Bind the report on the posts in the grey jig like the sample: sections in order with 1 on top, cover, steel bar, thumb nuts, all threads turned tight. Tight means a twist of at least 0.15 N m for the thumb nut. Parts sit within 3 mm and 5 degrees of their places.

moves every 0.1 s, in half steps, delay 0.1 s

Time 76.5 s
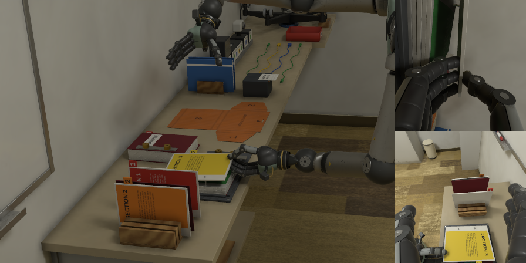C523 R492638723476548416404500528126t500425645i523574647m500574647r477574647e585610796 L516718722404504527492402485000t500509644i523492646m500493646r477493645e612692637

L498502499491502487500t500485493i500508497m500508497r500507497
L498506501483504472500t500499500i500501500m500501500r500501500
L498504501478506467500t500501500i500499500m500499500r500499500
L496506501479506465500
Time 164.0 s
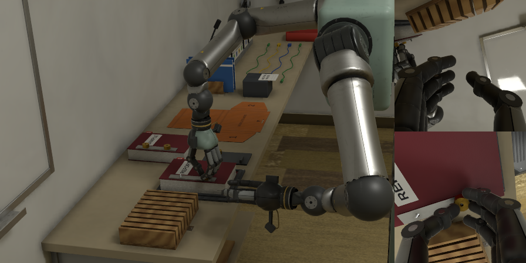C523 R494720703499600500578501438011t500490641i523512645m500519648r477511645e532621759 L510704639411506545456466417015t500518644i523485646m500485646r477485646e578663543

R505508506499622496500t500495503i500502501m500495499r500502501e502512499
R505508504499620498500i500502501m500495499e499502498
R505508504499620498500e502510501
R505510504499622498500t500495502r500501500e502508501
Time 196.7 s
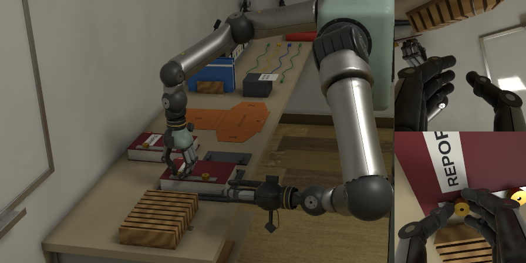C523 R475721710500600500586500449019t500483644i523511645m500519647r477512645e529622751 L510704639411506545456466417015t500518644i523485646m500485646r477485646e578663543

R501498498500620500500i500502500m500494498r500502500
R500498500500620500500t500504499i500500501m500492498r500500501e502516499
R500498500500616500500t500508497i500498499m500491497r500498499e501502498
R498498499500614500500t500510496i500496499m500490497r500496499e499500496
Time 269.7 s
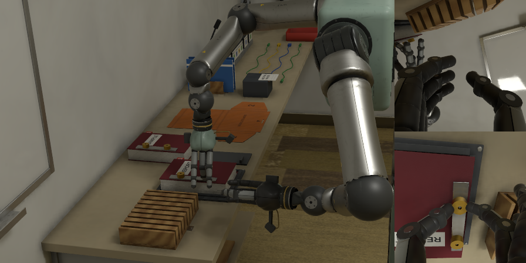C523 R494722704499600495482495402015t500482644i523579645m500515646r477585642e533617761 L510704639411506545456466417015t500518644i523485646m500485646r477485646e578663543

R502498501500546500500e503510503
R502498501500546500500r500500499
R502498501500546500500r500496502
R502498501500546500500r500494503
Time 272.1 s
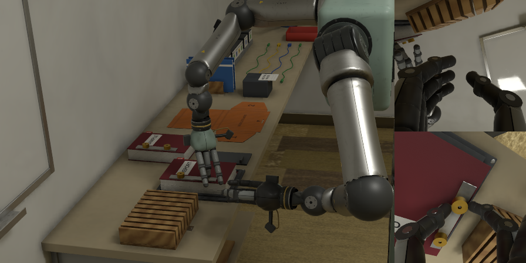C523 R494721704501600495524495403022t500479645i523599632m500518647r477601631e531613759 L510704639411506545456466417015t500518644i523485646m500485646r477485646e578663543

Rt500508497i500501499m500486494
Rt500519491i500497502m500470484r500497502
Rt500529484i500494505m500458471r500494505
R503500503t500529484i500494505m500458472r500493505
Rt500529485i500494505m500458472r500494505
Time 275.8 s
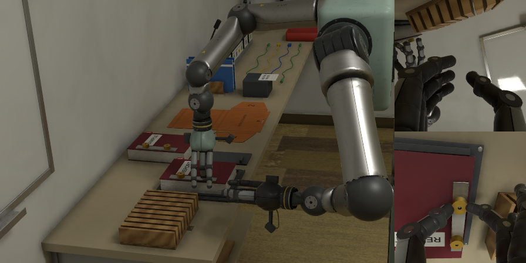C523 R494722704499600495482495402015t500482644i523580644m500515645r477578645e533617761 L510704639411506545456466417015t500518644i523485646m500485646r477485646e578663543

R504496501500546500500
R502498501500548500500i500497501
R502498501500548500500
R504496501498546499500
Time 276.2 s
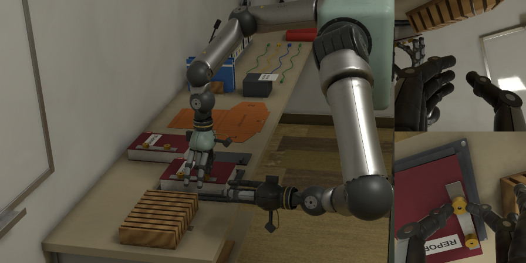C523 R494722704497600496449495414015t500482644i523579645m500515645r477578645e533620762 L510704639411506545456466417015t500518644i523485646m500485646r477485646e578663543

R502498501498546499500t500525488m500462477
R502498501500532500500t500512495m500481492
R502498501500510500500t500499500i500501500m500499500
R502498501500498500500m500501500
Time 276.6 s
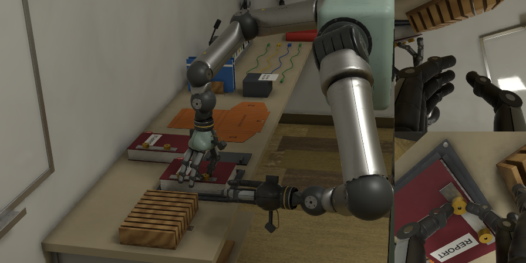C523 R495722704496600496426495433016t500482644i523577645m500515645r477578645e534622763 L510704639411506545456466417015t500518644i523485646m500485646r477485646e578663543

R502498501500494500500
R504498501500494500500t500500499
R502498501500494500500t500499500m500501500
R502498501500490500500
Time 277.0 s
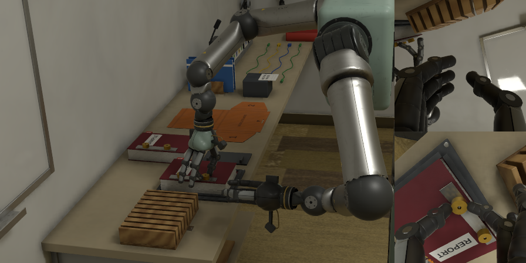C523 R495721704496600496428495431020t500479644i523579645m500517646r477578645e534622762 L510704639411506545456466417015t500518644i523485646m500485646r477485646e578663543

R502498501499488502500t500499500m500501499
R504498501499486502500
R504500501500484500500e497492497
R502500501500484500500
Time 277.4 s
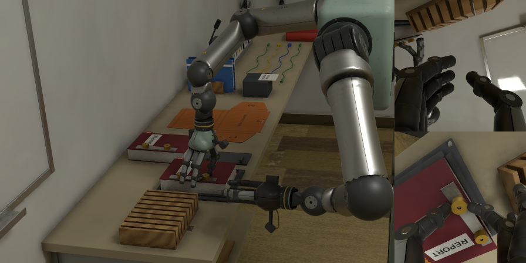C523 R495721704496600496434494425022t500478644i523578645m500518645r477578645e534622763 L510704639411506545456466417015t500518644i523485646m500485646r477485646e578663543

R500498500500484500500t500501500
R501498502500454500500i500504498m500501501r500505498
R501498502499414502500t500498501i500517490m500503502r500515491
R502498501499394502500i500524484m500499502r500524484e491468489
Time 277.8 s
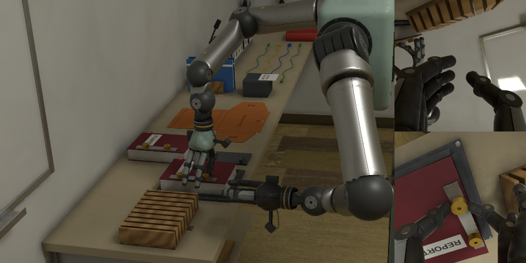C523 R495722704498600495451495413023t500478644i523579645m500518645r477579645e533620762 L510704639411506545456466417015t500518644i523485646m500485646r477485646e578663543

R502498501501394502500m500497501
R502498501501422502500m500495500
R502498501500464500500t500502500m500497499
R502498501500494500500t500515495i500498502m500479490r500499501
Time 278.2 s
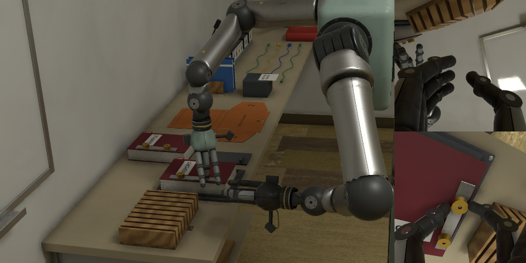C523 R495721704500600495520495402024t500477645i523601630m500518647r477601630e531614759 L510704639411506545456466417015t500518644i523485646m500485646r477485646e578663543

R501498502500510500500t500526489i500494505m500464479r500495504
R503498503500524500500t500530485m500457471r500492506
R503498503500538500500i500494505m500459472r500493506
R503498503500544500500i500494505m500458473r500494505
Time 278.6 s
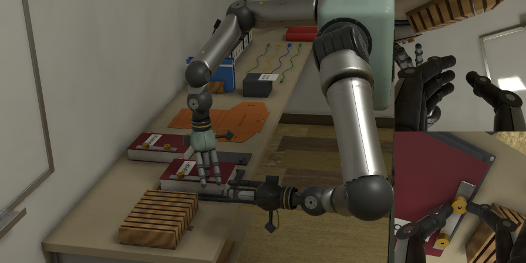C523 R494722704501600495516495401016t500481644i523598633m500515645r477598633e532615760 L510704639411506545456466417015t500518644i523485646m500485646r477485646e578663543

R504496501500546500500t500522490i500493505m500465480r500493505e501508502
R502496501500548500500t500523490i500493505m500464479
R502496501498546499500t500526487m500460474
R502496501498538499500t500527486i500495503m500458472r500496503
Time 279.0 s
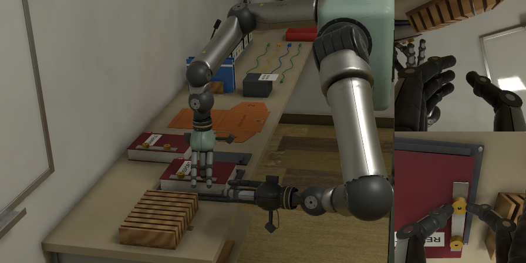C523 R495722704499600495482495402016t500482643i523591639m500515646r477590639e532617761 L510704639411506545456466417015t500518644i523485646m500485646r477485646e578663543

R502498501500526500500t500528486i500497502r500495503
R502498501500518500500r500496502
R504496501500516500500i500498501r500500499
R504496501500516500500i500499500r500499500
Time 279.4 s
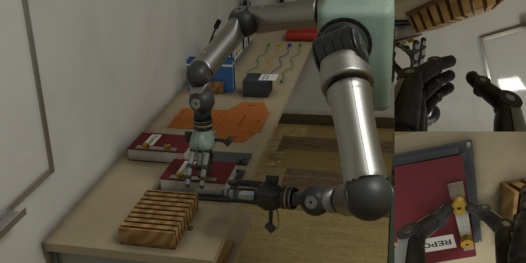C523 R494722704498600495462495408015t500482644i523587641m500514645r477585643e533619762 L510704639411506545456466417015t500518644i523485646m500485646r477485646e578663543

R502498501500516500500r500497502
R502498501500516500500i500498501r500494503
R502496501500516500500i500496502r500495502
R502498501500518500500i500495502r500498501
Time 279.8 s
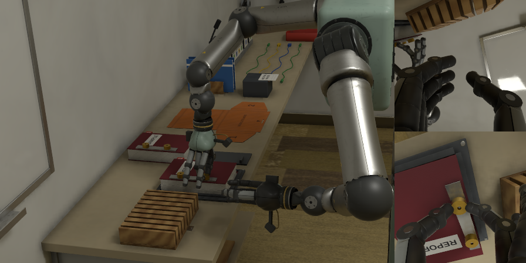C523 R495722704498600496451495413015t500482644i523585642m500514645r477583643e533620762 L510704639411506545456466417015t500518644i523485646m500485646r477485646e578663543

R502498501499518502500r500498501
R504496501499516502500i500497501r500498501
R502496501500516500500i500497501r500498501
R502498501500516500500
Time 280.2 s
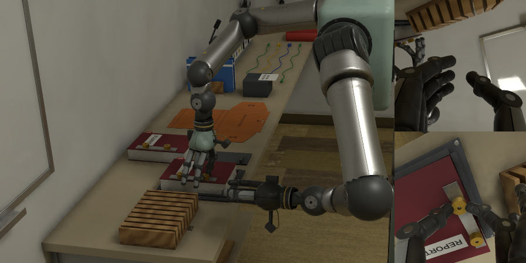C523 R495722704496600496442495419015t500482644i523580644m500514645r477579645e534621762 L510704639411506545456466417015t500518644i523485646m500485646r477485646e578663543

R502498501500518500500e500498500
R502496501500518500500
R502496501500516500500
R502498501500516500500
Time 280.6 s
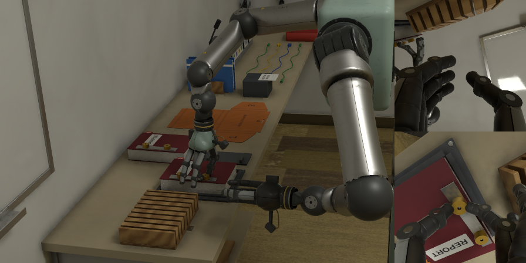C523 R495722704496600497432495426015t500482644i523578645m500514645r477578645e534621762 L510704639411506545456466417015t500518644i523485646m500485646r477485646e578663543

R502498501500516500500t500525488m500461476
Rt500512496m500481492
Rt500499500m500499500
R502498501500498500500m500501500
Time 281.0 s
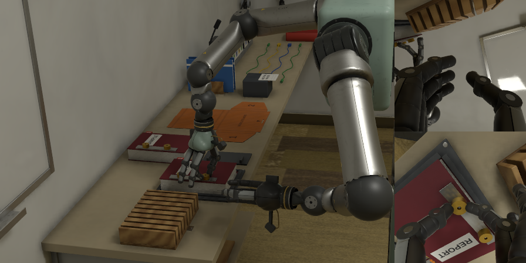C523 R494722704496600497426495433016t500481644i523578645m500515646r477578645e534622762 L510704639411506545456466417015t500518644i523485646m500485646r477485646e578663543

R504498501500496500500
R504498501500494500500t500500499m500500499
R502498501500494500500t500499500i500502499m500501500r500502499
R502498501499482502500t500498500m500502500
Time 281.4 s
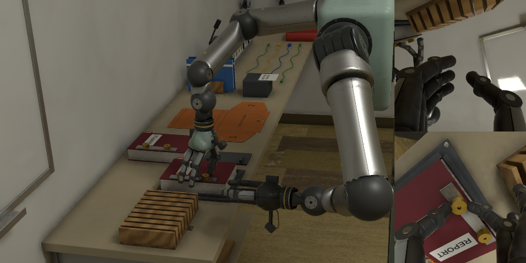C523 R495721704496600497428495431020t500479644i523578645m500517646r477578645e534622762 L510704639411506545456466417015t500518644i523485646m500485646r477485646e578663543

R502498501499464502500m500502500
R502498501500436500500m500501500
R502498501500406500500i500508496m500502500r500508496e492474491
R501500502499390502500i500509495m500502500r500509495
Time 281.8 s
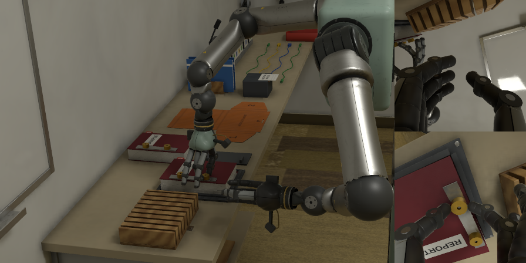C523 R495721704497600496451495413024t500477644i523579644m500519646r477580645e533620762 L510704639411506545456466417015t500518644i523485646m500485646r477485646e578663543

R502498501499388502500i500510495r500510494e488468484
R502498501500420500500i500512493m500502500r500511492
R502498501500468500500t500500501i500512492r500512492
Rt500499501i500510493r500511492
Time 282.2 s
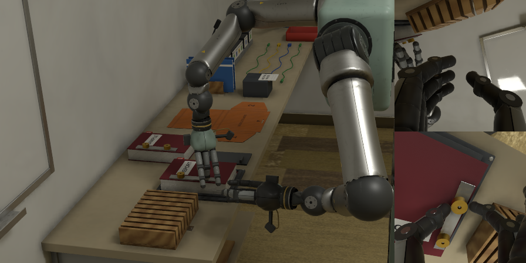C523 R494721704501600495521495402026t500477644i523591638m500520646r477590639e531614759 L510704639411506545456466417015t500518644i523485646m500485646r477485646e578663543

Ri500507494r500508494
hold
Rr500502498
Rt500502500i500502498m500499500
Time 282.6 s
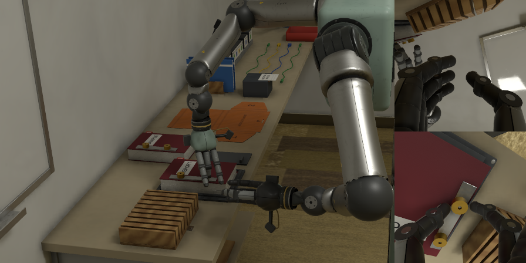C523 R495721704501600495524495403027t500476645i523601631m500521646r477602630e531614759 L510704639411506545456466417015t500518644i523485646m500485646r477485646e578663543

Rt500505500m500496500
hold
Rt500505500m500496500
Rt500499500m500496501
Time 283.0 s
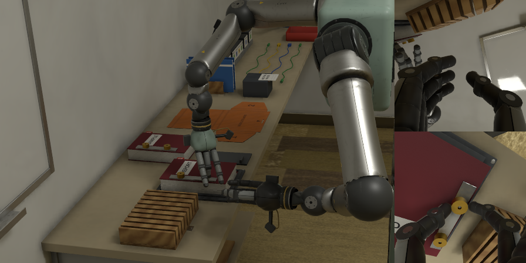C523 R495721704501600495524495403022t500479645i523603629m500519646r477600631e531614759 L510704639411506545456466417015t500518644i523485646m500485646r477485646e578663543

Rt500499500m500499501
R502498501t500509496i500498502m500488495r500501499
Rt500522491i500495504m500471485r500499501
Rt500532483i500494505m500459472r500496503
Rt500531483i500494505m500459472r500494505
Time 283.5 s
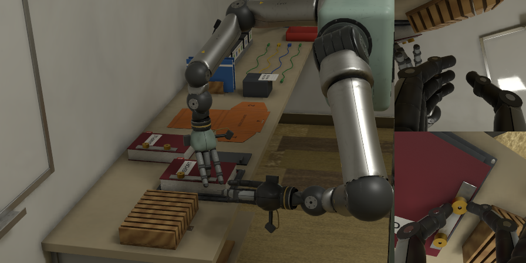C523 R495722704501600495524495403017t500481644i523600631m500516646r477599633e531614759 L510704639411506545456466417015t500518644i523485646m500485646r477485646e578663543

Ri500494505m500458472r500493505
Rt500530484i500494505r500494505
R502496501500504500500i500493505r500494504
R502496501500522500500i500493504r500494504
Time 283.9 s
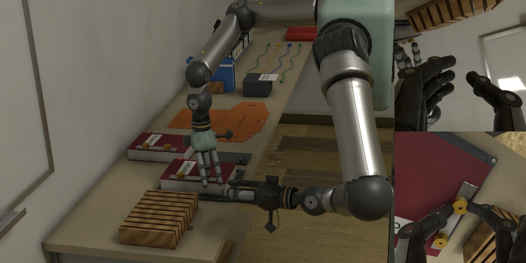C523 R494722704501600495523495403016t500482644i523593637m500516646r477592638e531614759 L510704639411506545456466417015t500518644i523485646m500485646r477485646e578663543

R502496501500540500500i500493504
R504496501500548500500i500493504r500496502
R504496501500550500500i500493504e506510508
R504496501500550500500i500493504r500497501
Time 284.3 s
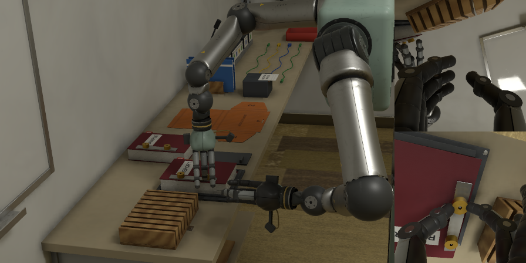C523 R495722704500600495494495400015t500483644i523585642m500516646r477586642e532616760 L510704639411506545456466417015t500518644i523485646m500485646r477485646e578663543

R502498501500544500500t500529485r500496502
R502498501500532500500r500495502
R502496501500522500500i500498501r500495502
R502496501500518500500
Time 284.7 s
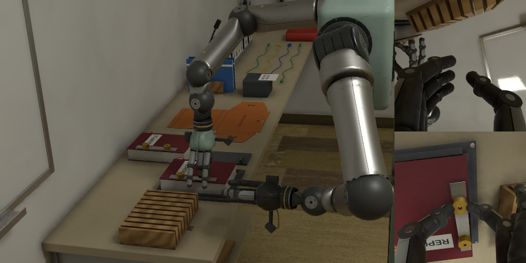C523 R495722704498600495467495406015t500483644i523580645m500516646r477581644e533618761 L510704639411506545456466417015t500518644i523485646m500485646r477485646e578663544

R502498501500518500500i500499500r500497501
R502498501499518502500
R502496501499518502500
R502496501500518500500
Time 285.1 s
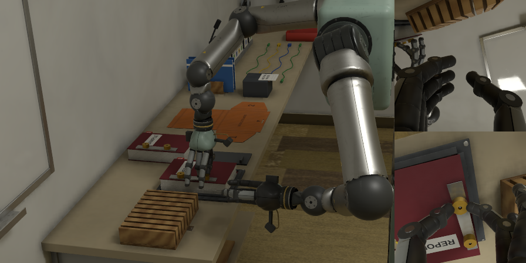C523 R495722704497600495456495410015t500483644i523578645m500516646r477578645e533620762 L510704639411506545456466417015t500518644i523485646m500485646r477485646e578663544

R502498501500518500500
R502496501500518500500e500500500
R502496501500518500500
R502498501500518500500
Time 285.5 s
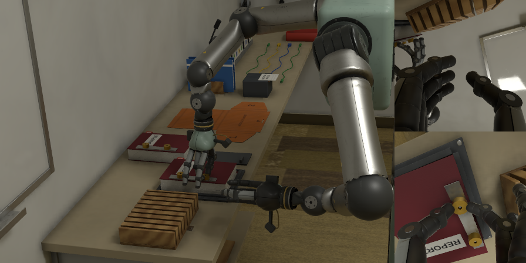C523 R495722704497600496445495416015t500483644i523578645m500516646r477578645e534620762 L510704639411506545456466417015t500518644i523485646m500485646r477485646e578663543

R502496501500518500500
R502498501500496500500
hold
hold
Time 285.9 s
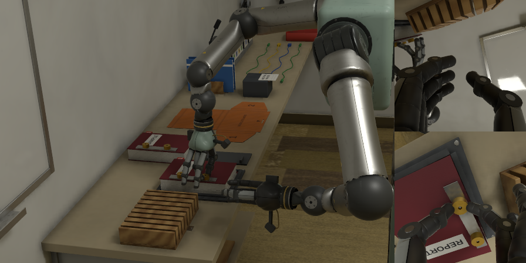C523 R495722704497600496443495418015t500483644i523578645m500516646r477578645e534621762 L510704639411506545456466417015t500518644i523485646m500485646r477485646e578663543

hold
hold
R502496501500508500500
R502496501500516500500
R502496501500522500500
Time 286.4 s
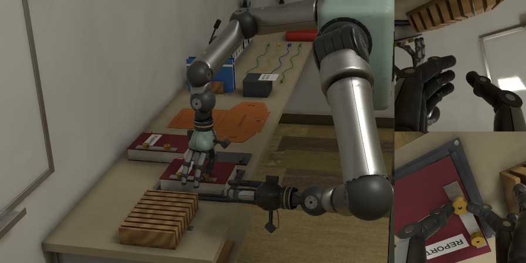C523 R495722704497600496441495420015t500483644i523578645m500516646r477578645e534621762 L510704639411506545456466417015t500518644i523485646m500485646r477485646e578663543

R504496499500526500500
R504496499500528500500
R502496501500526500500
R502498501500492500500
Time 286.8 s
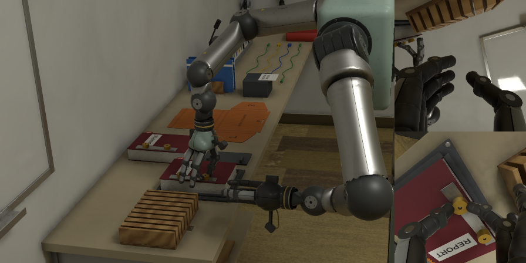C523 R495722704496600497428495431016t500482644i523578645m500516646r477578645e534622762 L510704639411506545456466417015t500518644i523485646m500485646r477485646e578663543

hold
hold
Ri500499500m500457471
hold
R504498499500502500500
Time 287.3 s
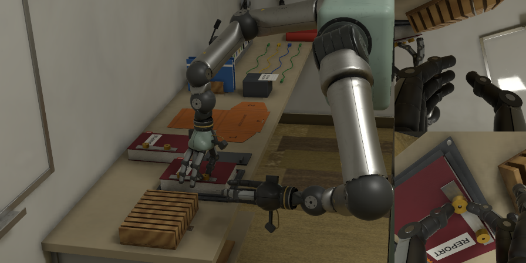C523 R494722704496600497431495428016t500483644i523578645m500516646r477578645e534622762 L510704639411506545456466417015t500518644i523485646m500485646r477485646e578663543

R504498499500510500500
R506498500500516500500
R507498498500520500500
R505498497498522499500
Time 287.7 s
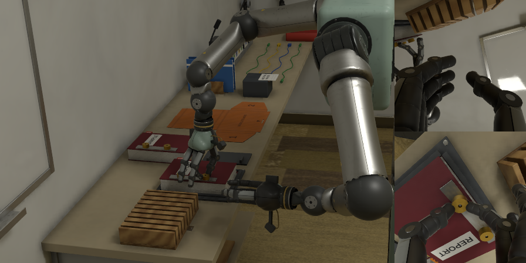C523 R494722704496600498425495434014t500484644i523577645m500515646r477578645e534623762 L510704639411506545456466417015t500518644i523485646m500485646r477485646e578663543

R506498495498524499500t500527486m500459472
R506498495500526500500t500526487m500460473
R506498493500524500500m500461474
R506498493498524499500t500525487m500462475
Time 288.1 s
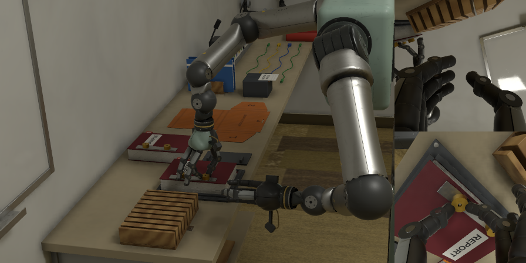C523 R494722705495600498414495450013t500483644i523577645m500514645r477578645e535624763 L510704640411506545456466417015t500518644i523485646m500485646r477485646e578663543

R506498493498526499500e495494494
R507498492501522498500e494490492
R507498492500512500500e494492492
R507498490498504499500e499498498
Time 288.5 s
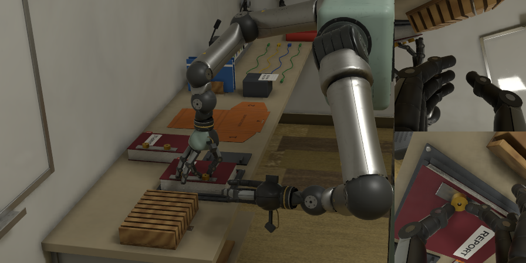C523 R494722705495600499407495464013t500484644i523577645m500514645r477578645e534624762 L510704640411506545456466417015t500518644i523485646m500485646r477485646e578663543

hold
hold
R502498499500500500500
hold
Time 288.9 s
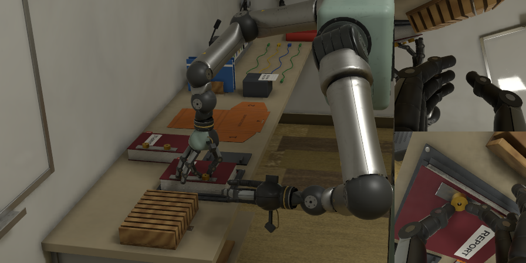C523 R494722705495600499407495465013t500484644i523577645m500514645r477578645e534623762 L510704640411506545456466417015t500518644i523485646m500485646r477485646e578663543

hold
Rt500522489m500469479
hold
R508496486498494499500t500512495m500483491
R510496480496486499500t500499500m500499500r500499500
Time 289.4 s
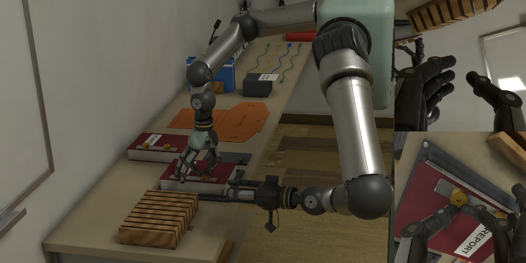C523 R494722707495600500406495465001t500488642i523577645m500507643r477578644e535623763 L510704640411506545456466417015t500518644i523485646m500485646r477485646e578663543

R511496478496478499500m500500499r500499500
R511496478496468499500t500499499m500500499r500501500
R510498480498452499500t500501499m500498499r500501500
R510498480498432499500t500501499i500502499m500498499r500502499
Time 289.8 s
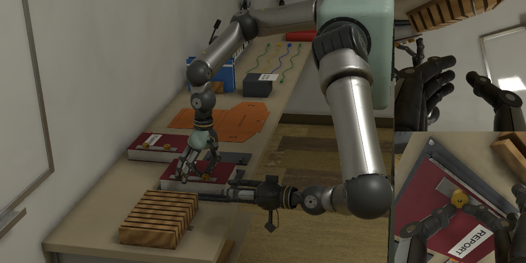C523 R494721706495600499411495456007t500486643i523577645m500510644r477577645e535622763 L510704640411506545456466417015t500518644i523485646m500485646r477485646e578663543

R512498481498418499500t500497500m500502500
R516498480498414499500t500493501i500510495m500509501r500510495e492478491
R518498480499432498500t500492502i500516491m500513503r500513493e493482490
R520498481497464497500t500493502m500517504r500517490e493492490
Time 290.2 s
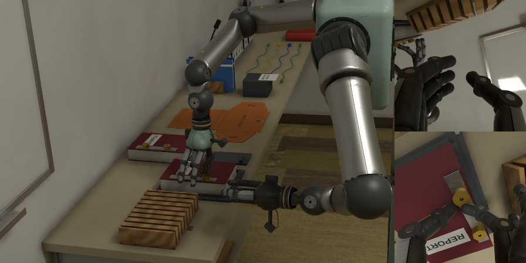C523 R492722706496600497441495419006t500485642i523579644m500509643r477579644e534618763 L510704640411506545456466417015t500518644i523485646m500485646r477485646e578663543

Ri500515490m500520506r500512492e497502495
Rt500497501i500511492m500523506r500510493
Rm500525506r500507494
R525502480t500503500i500504496m500509505r500506496
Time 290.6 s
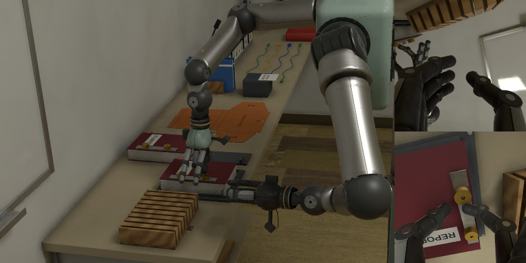C523 R492721706496600496460495409015t500478644i523598633m500510642r477597634e533617762 L510704640411506545456466417015t500518644i523485646m500485646r477485646e578663543

Rt500504500i500502498m500504504
Rm500503504
Rt500504500
Rt500504500m500506503
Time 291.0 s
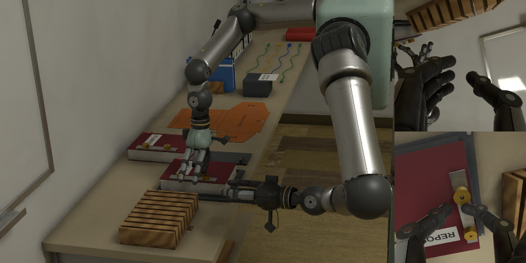C523 R492721706496600496460494409010t500480645i523602629m500508643r477602629e533617762 L510704640411506545456466417015t500518644i523485646m500485646r477485646e578663543

Rt500505498i500499501m500498500r500499501
Rt500512495i500496504m500488495r500495504
Rt500515493i500494505m500483491r500494505
Rt500499502i500501499m500509504r500501499
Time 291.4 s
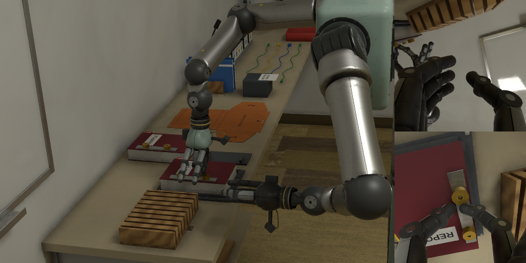C523 R491721705496600495460494409003t500486643i523602630m500506643r477601630e533617762 L510704640411506545456466417015t500518644i523485646m500485646r477485646e578663543

Rm500512505r500504497
R528504489499502496500m500514505
R529504488499516496500m500515505
R527506485497526495500m500515505
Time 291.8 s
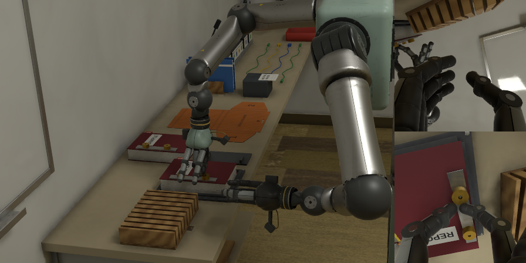C523 R492721706495600496458494409003t500486644i523602630m500507644r477603629e533617762 L510704640411506545456466417015t500518644i523485646m500485646r477485646e578663543

R525506484498530493500m500516505
R523506484497528495500m500516505
R522506481497524495500m500516505
R520506481497522495500m500517505
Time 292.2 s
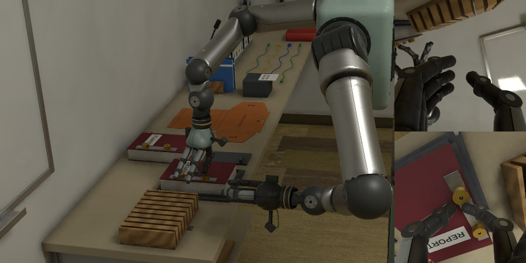C523 R493720706495600497438495421007t500485645i523602629m500510645r477603629e534619763 L510704640411506545456466417015t500518644i523485646m500485646r477485646e578663543

R518506480497522495500m500517505
R516506480497522497500
R516506480497522497500m500517506
R514506479497516497500m500518506
